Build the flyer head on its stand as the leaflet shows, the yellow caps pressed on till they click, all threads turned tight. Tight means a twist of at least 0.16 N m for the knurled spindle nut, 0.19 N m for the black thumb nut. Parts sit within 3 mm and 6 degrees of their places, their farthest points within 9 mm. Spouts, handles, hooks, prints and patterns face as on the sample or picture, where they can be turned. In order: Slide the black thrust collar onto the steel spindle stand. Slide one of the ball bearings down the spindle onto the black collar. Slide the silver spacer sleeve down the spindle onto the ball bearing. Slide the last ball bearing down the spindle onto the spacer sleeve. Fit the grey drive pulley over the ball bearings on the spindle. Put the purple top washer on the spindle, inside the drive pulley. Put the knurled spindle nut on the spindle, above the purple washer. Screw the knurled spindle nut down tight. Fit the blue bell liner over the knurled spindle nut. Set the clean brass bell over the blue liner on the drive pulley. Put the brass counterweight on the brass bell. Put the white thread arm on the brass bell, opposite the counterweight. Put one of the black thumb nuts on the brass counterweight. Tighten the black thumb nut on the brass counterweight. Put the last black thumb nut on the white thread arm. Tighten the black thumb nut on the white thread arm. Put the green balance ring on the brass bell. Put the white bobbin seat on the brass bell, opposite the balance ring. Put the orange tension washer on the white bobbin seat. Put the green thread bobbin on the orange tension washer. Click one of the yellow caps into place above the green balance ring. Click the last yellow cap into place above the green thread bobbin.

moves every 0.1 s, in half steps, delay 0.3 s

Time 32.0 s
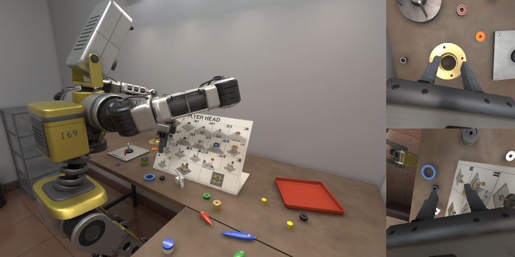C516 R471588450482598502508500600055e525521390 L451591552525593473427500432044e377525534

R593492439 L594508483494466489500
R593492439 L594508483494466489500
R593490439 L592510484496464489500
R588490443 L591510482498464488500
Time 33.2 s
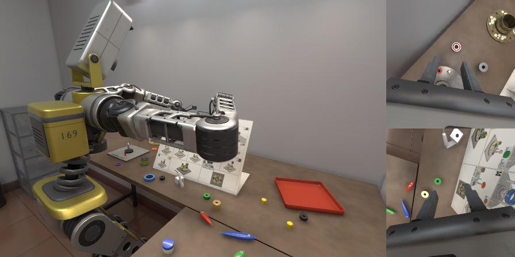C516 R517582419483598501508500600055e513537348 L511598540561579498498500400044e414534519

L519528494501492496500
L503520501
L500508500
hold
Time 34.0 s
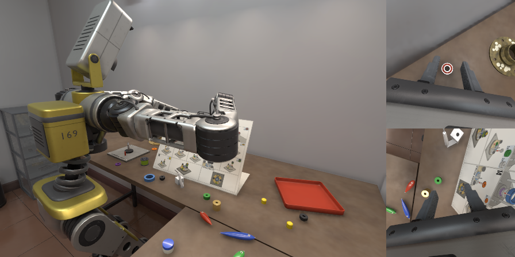C516 R517583419483598501508500600055e513537348 L523606536566574511516500401044e422540510

L499536503500498500500
L498530501
L500520500
L500510500
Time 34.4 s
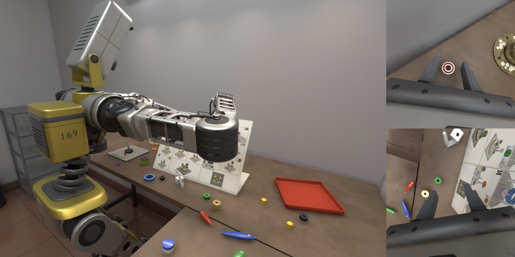C516 R517583419483598501508500600055e513537348 L523612536566574511516500401044e423545509

hold
hold
L500500500500500500460
L500500500500500500460
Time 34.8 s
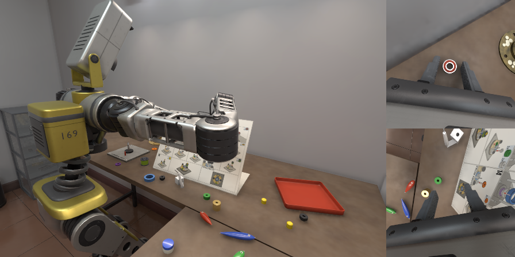C516 R517583419483598501508500600055e513537348 L523614536566574511517500401044e423548508

L500500500500500500461
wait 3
L500488500
L497474499500502500500
L484456495500506500500
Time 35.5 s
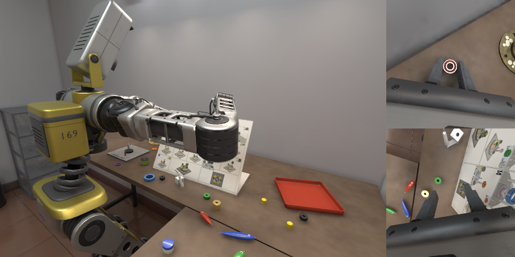C516 R517583419483598501508500600055e513537348 L523614536566574511517500401028e423548508

L461446492500510500500
L434452484500516500500
L412466477501522502500e414434565
L402472474498526501500e406448559
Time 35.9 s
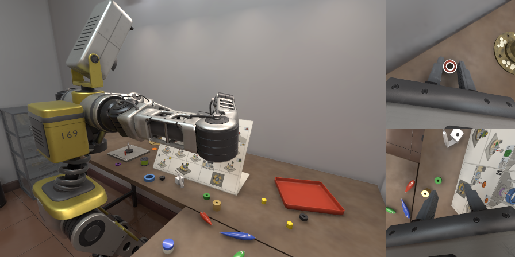C516 R517583419483598501508500600055e513537348 L521607535567574510514500401028e418536514

L402470472498526501500e405456549
L402474472498526501500e405472543
L402474472500526500500e401486538
L400476473500526500500e396492531
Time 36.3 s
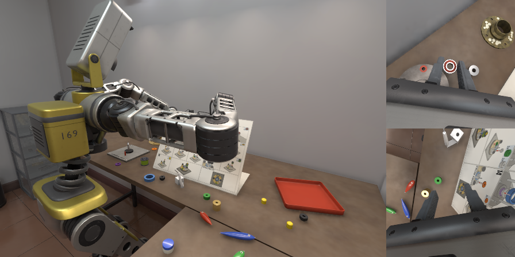C516 R517583419483598501508500600055e513537348 L502600531567574499498500400028e399523527

L400478473500526500500
L400482473498524501500
L399486471498522501500
L399490469500522500500
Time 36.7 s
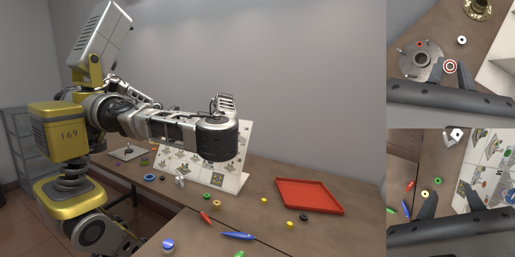C516 R517583419483598501508500600055e513537348 L480594525566574486479501402028e377520533

L399492469501522502500
L399494471501520502500
L399498469500520500500
L398502467498518501500
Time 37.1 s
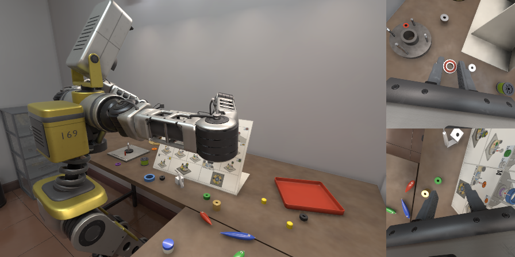C516 R517583419483598501508500600055e513537348 L458591518563574476464500407028e354522534

L401504468498518501500
L409506469501516502500
L421506474501514502500
L443504481500510500500
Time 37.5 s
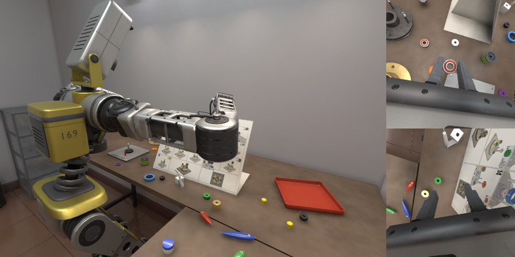C516 R517583419483598501508500600055e513537348 L436590511559574467451500413028e332528527

L465502489500506500500
L484502495
hold
hold
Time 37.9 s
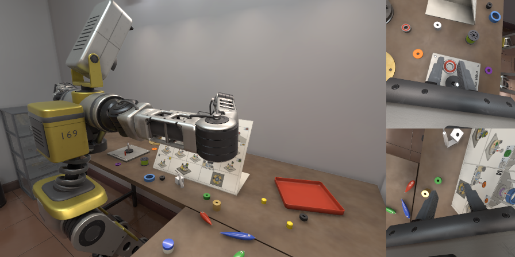C516 R517583419483598501508500600055e513537348 L421591506556574463444501417028e320533520

hold
hold
L490502501
L479506501
R500500500 L468512498
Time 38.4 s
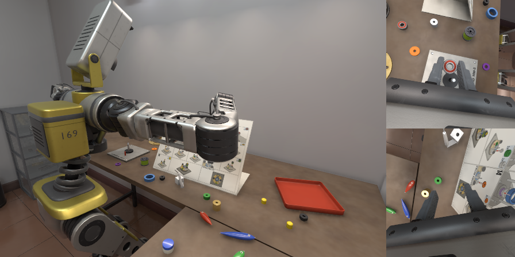C516 R517583419483598501508500600055e513537348 L420591505555574462443500418028e319534520

L461518498
L472524499
L489528498
L498524501
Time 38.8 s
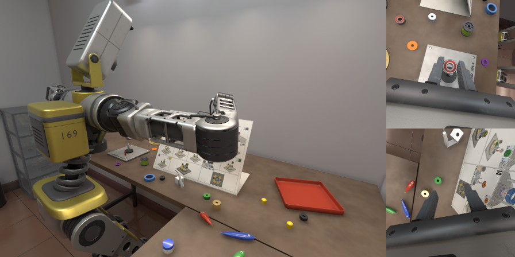C516 R517583419483598501508500600055e513537348 L413594505556574462443501418028e313537514

L501520502
L500524500
L499536503
L499542503
